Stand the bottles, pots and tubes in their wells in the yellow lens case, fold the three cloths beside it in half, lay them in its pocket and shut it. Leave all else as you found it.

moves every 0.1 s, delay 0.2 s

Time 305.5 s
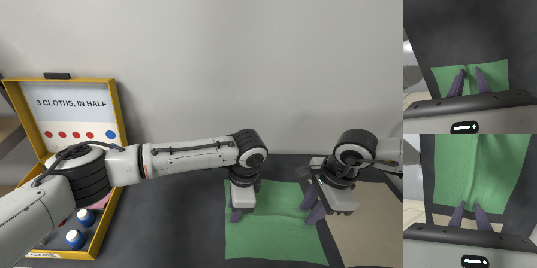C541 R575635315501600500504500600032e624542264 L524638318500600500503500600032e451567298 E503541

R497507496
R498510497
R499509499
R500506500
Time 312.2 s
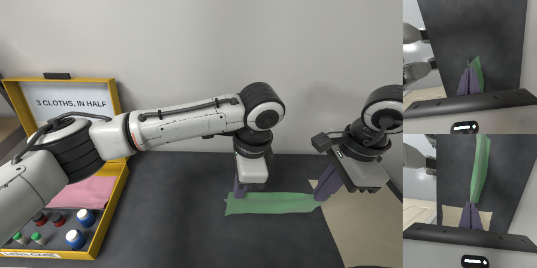C541 R573608315500600505503495600002e627534260 L524608317500600505503495600002e451553302 E503541

R500477500503500500500 L500476500503500500500e499478503
R500476500503500500500 L500476500503500500500e499476502
R500476501503500500500e502494495 L500477501503500500500e499478501
R500481501503500500500 L500481501503500500500e499479502
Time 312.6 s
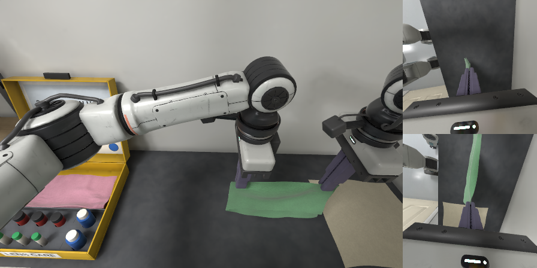C541 R573599315500600509503491600002e628529257 L524598317500600509503491600002e450545303 E503541

R500485500502500500500 L500484500502500500500e498480500
R500488500 L500488500502500500500e499485500
R500493500501500500500 L500494500e500492500
R500497501 L500497501e501498500
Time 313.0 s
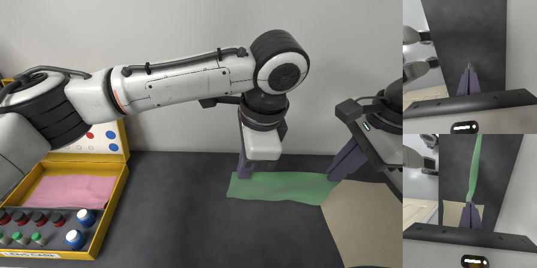C541 R573589315500599513503487599002e629528256 L524590317500599513503487599002e450536303 E503541

Le501502500
hold
hold
hold
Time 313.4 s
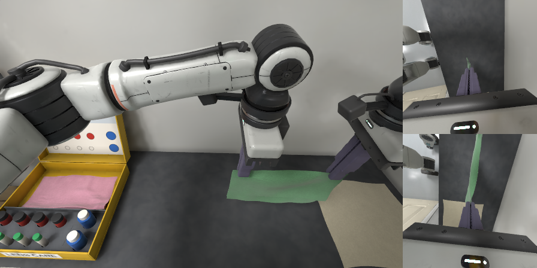C541 R573589315500599514503486599002e629528256 L524590317500599513503487599002e450537303 E503541

hold
hold
hold
hold
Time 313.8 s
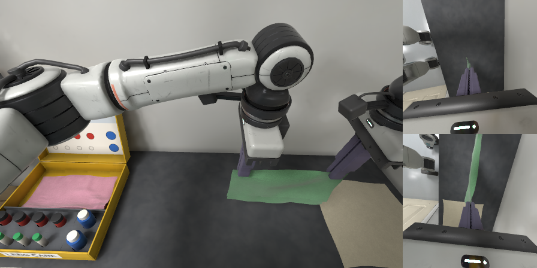C541 R573589316500599514503486599002e629528256 L524590317500599514503486599002e450537303 E503541

hold
hold
hold
hold
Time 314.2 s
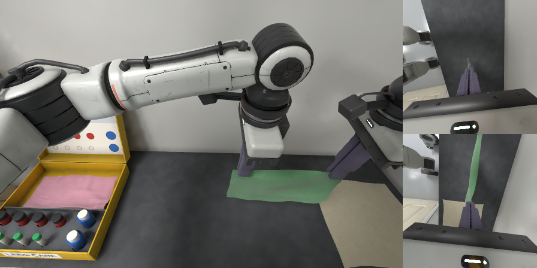C541 R573589316500599514503486599002e629528256 L524590317500599514503486599002e450537303 E503541

hold
hold
hold
B500500501
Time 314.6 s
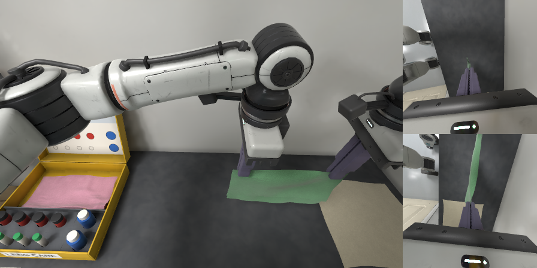C541 R573589316500599514503486599002e629528256 L524590317500599514503486599002e450537303 E503541

B500500507
B500500519
B500500534
R499500501 B500500546
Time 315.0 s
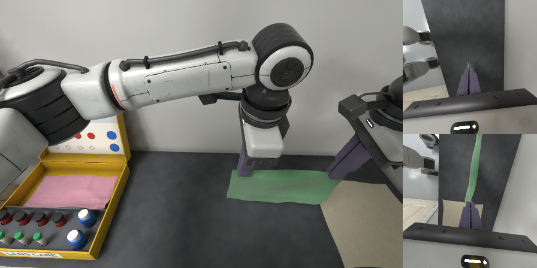C541 R573590316500599514503486599002e628528256 L524590317500599514503486599002e450537303 E503541

L498500500 B500500556
R499500500 B500500564
R499500500 B500500570
B500500572
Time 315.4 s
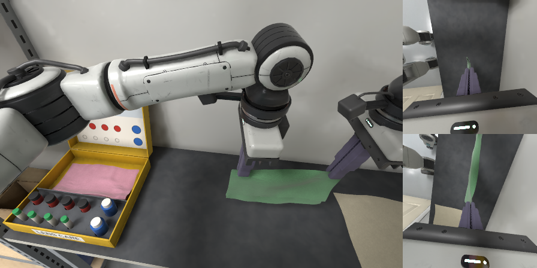C541 R573590316500599514503486599002e627528259 L524590317500599514503486599002e447537302 E503541

L500500500 B500500572
B500500569
B500500563
B500500554
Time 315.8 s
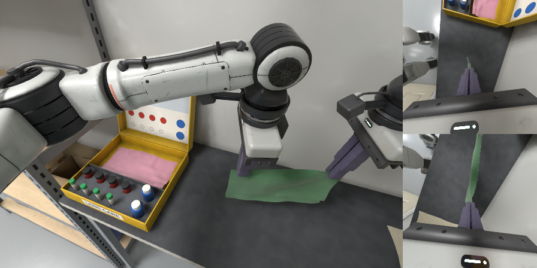C541 R573590316500599514503486599002e627528259 L524590317501599514503486599002e447537302 E503541

B500500544
B500500532
L501500500 B500500518
R501500499
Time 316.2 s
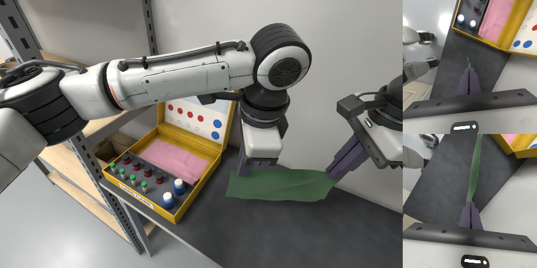C541 R573590316500599514503486599002e629528256 L524590317501599514503486599002e450537303 E503541

R502500499
hold
L500500500
hold
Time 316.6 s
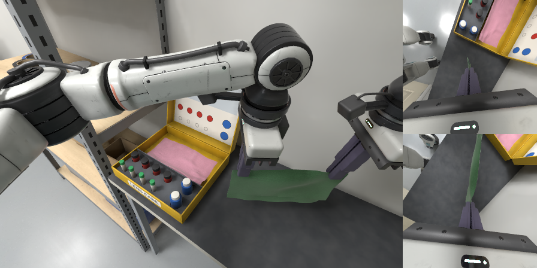C541 R573590316500599514503486599002e629528256 L524590317500599514503486599002e450537303 E503541

hold
hold
hold
hold
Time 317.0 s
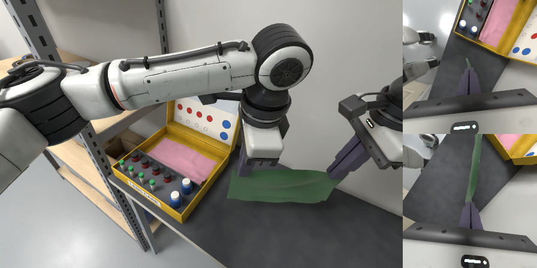C541 R573590316500599514503486599002e629528256 L524590317500599514503486599002e450537303 E503541

hold
hold
hold
hold
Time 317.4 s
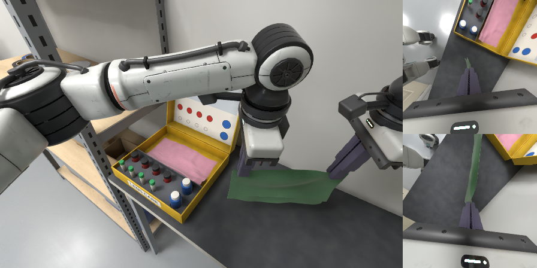C541 R573590316500599514503486599002e629528256 L524590317500599514503486599002e450537303 E503541

hold
hold
R496500502500502500500 L496500505500502500500
R492500504501504500500 L492500510501504500500
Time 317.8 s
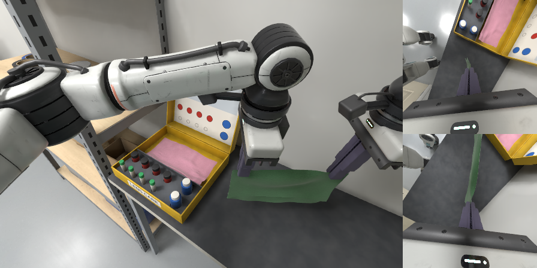C541 R573590316500599514503486599002e629528256 L524590317500599514503486599002e450537303 E503541

R486500507501506500500 L487500517501506500500
R482500508501508500500 L484500523501508500500
R478500510501510500500 L481500528501510500500
R475500512502511500500 L479500531502511499500
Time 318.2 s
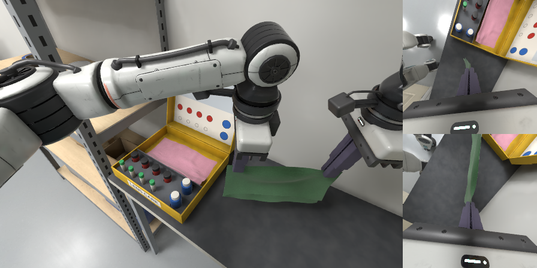C541 R569590318501599515510485598002e625527261 L520590323501599515511485598002e444537304 E503541

R474500512502511500500 L478499531502511499500
R474500512502511500500 L478499531502511500500
R474500513502511499500 L479500531503511500500
R473500514502510499500 L479500531503510499500
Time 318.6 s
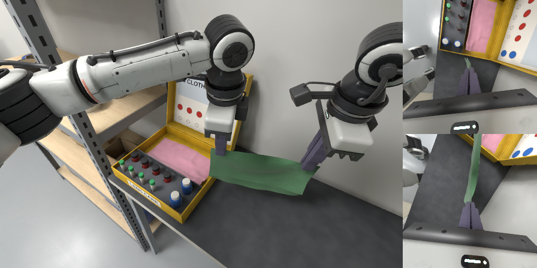C541 R558590323504599516527483595002e617524272 L510589336505599516527483595002e436538303 E503541

R472499515502509499500e472492522 L478500530502509499500
R472499517503508500500e471492520 L478500529502508499500
R472500517503507500500 L478500528503507499500
R472500517503506499500 L478500528503507499500
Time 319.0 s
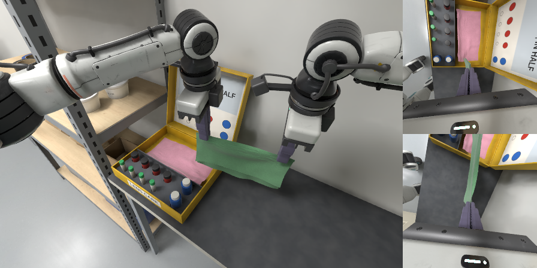C541 R544589330509598518542480588002e604521282 L500589351509598518542480589002e429538303 E503541

R473500518503506499500 L478500528503506499500
R473500519503506499500 L477500527503506498500
R473500520503505499500 L477500527503505498500
R474500521504504498500 L478500527503504498500e492498499
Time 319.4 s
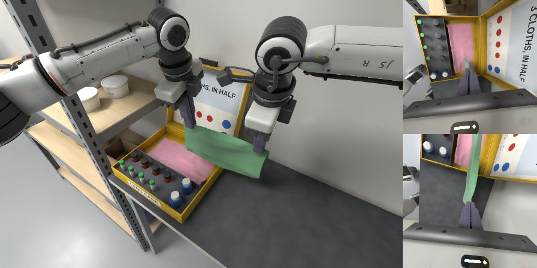C541 R534589337512597520549476584002e590521289 L491589362512597521549476584002e424539302 E503541

R475501522504503498500 L478500526504503499500
R476501523504502498500 L478500526504502498500
R476502524504501498500 L478502526504501498500
R477502525504500498500 L478503527504500498500
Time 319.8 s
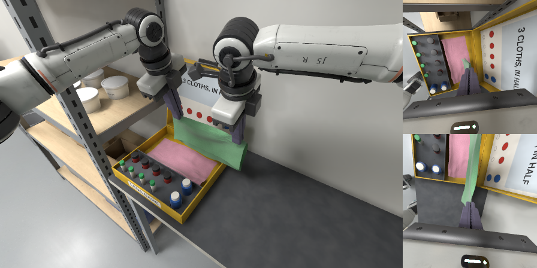C541 R522590347517596524553471580002e574522294 L481590374516596524553471580002e422540301 E503541

R480504527505500498500 L480505528504500498500
R484508528505500498500 L484508528505500497500
R491514528506500497500 L491514527506500497500
R498519526506500496500 L498519526506500497500
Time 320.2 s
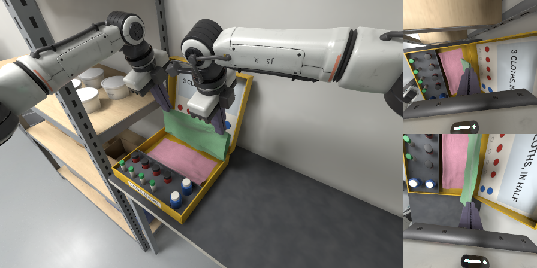C541 R512592358520594529553465577002e559525296 L472592386520594529552465578002e423542302 E503541

R503519520505499497500 L503519520505500497500
R506516515504499498500 L506516514504500498500
R506512509503500499500 L506511509503500499500
R504508505502500499500 L505507506502500499500
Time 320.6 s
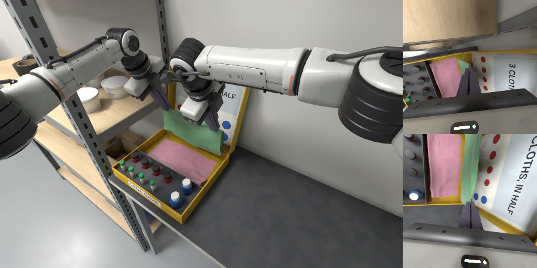C541 R512600368524590535551457575002e553530297 L471600396525590535551457575002e427546302 E503541

R502504502
hold
hold
hold
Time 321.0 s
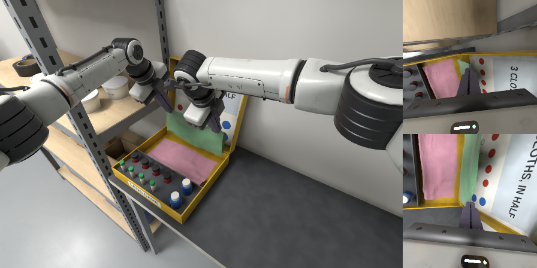C541 R513603370525589538550455574002e553532297 L472603398526589537550455574002e429547302 E503541

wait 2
R500502500 L500503500
R500506500 L500507500
R499511499 L499511498
R498514497 L497513496
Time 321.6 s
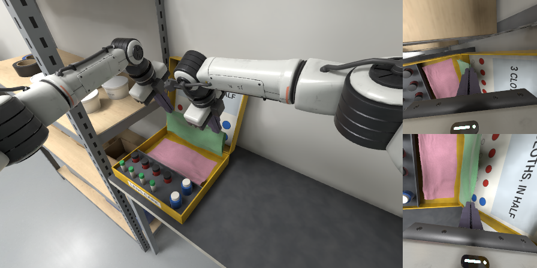C541 R513604370525589537550455574002e553532297 L472604398526589537550455574002e429548302 E503541

R495515492499500501500 L495514493499500501500
R492515488498500502500 L493515489498500501500
R491514487497500502500 L491514487497500501500
R490513486496500502500 L490513486497500502500e486504497
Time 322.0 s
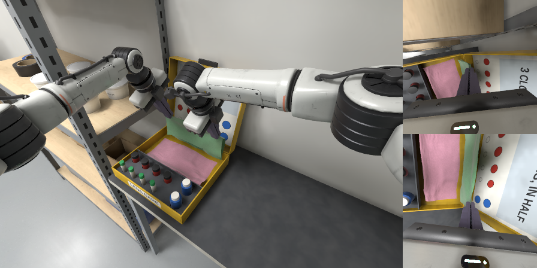C541 R512609367525590537550456574002e553535297 L471609395525590536551456574002e425551301 E503541

R490513486496500502500 L490513486496500503500e488501496
R491513486496500503500 L491513486496500503500
R490513486496500503500 L491513486496500502500
R490513486496500503500 L491514486495500503500
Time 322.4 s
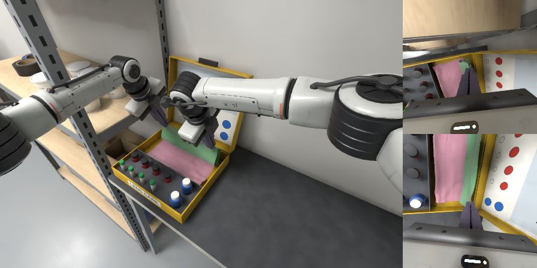C541 R507615361522592532552462576002e553537297 L466615389521592532552461576002e419552300 E503541

R490514486496500503500 L490514487495500503500
R491514487495500503500 L491514486495500503500
R491514487495500503500 L491515487495500503500
R491515487495500503500 L491515487495500503500
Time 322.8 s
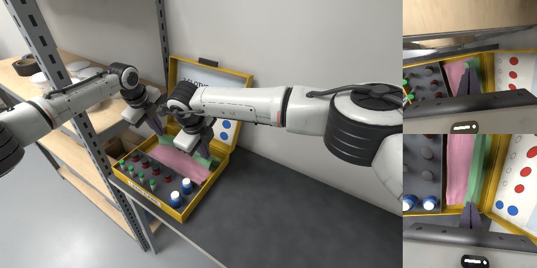C541 R503622355517595525554470579002e552541297 L462622383517595525553470579002e417554298 E503541

R492516488496500504500 L491515487495500503500
R492515488496500504500 L491515488496500504500
R493513490496500503500 L493513490496501503500
R495510492497500502500 L495510492497500502500
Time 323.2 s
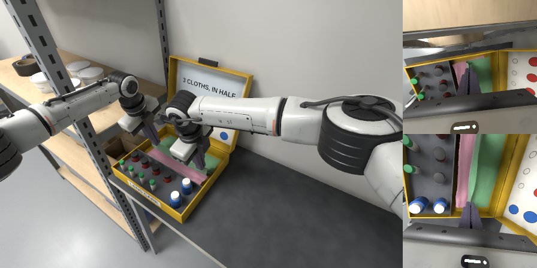C541 R499628350512597519555477581002e552545297 L458627378513597519554477581002e416556298 E503541

R496507494498500501500 L497507494498500501500
R498504497498500501500 L498505496498500501500
R499502498 L499502499
hold
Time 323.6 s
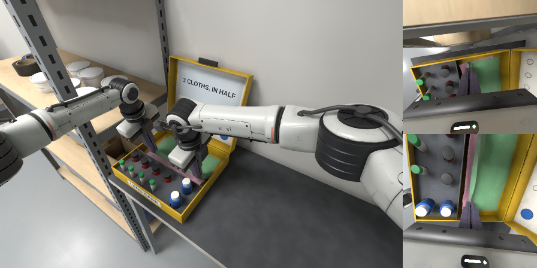C541 R497631346510598515555482581002e552547297 L456632374510598515555482581002e416557298 E503541

hold
hold
hold
R500500501500500500513 L500500500500500500513
hold
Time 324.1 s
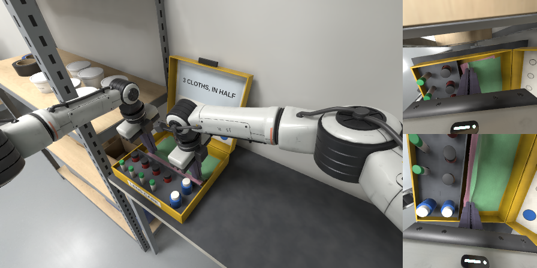C541 R497632346509599514555483582002e552547297 L456632374510599514555483581002e417557298 E503541

hold
hold
hold
hold
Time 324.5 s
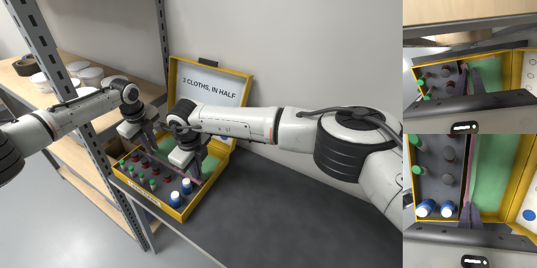C541 R497632346509599514555483582015e552547297 L456632374510599514555483582015e416557298 E503541

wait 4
R499499498 L499498499
R498497496 L497496496
R498491496 L497491496
R498485498 L499486498
R500480500 L500480500
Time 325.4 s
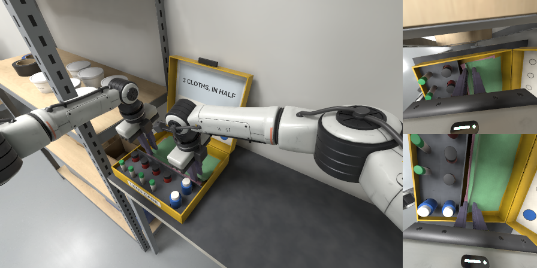C541 R496630345509599514555483582015e552546297 L455630373510599514555483582015e414557297 E503541

R501477501 L500477500
R501475502500500500510 L502476502500500500510
R501476502 L502475503e501486502
R503478503500500499517 L502478503500500500517e502486503
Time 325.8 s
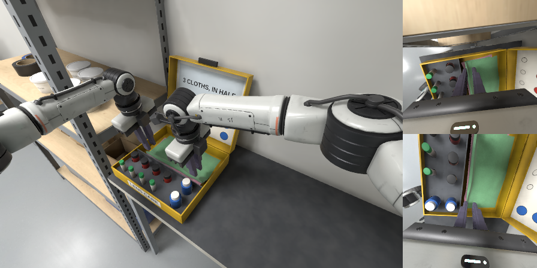C541 R496621345509599514555483582015e553541297 L455622373510598514555483581015e413553297 E503541

R502482503 L502482503
R501486502 L502487502
R501491502 L501491501
R501495501 L500495501
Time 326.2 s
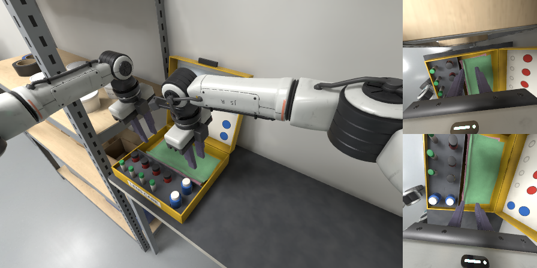C541 R497612346510598514555483582032e554536297 L456612375510598514555482581032e414548299 E503541

L500498501
R500500500500500500503 L500500500500500500503
hold
L500500500
